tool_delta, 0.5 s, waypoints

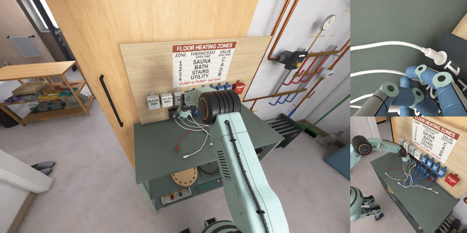R 48 623 683, -10 93 36, -27 -37 89, 13, tips 0 28 102, 8 -1 145, -7 0 145. Base. Camera 685, 0 66 75, 100 0 0

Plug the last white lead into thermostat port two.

R499497501500500500501t500499498i507506501m493506500 B500499500
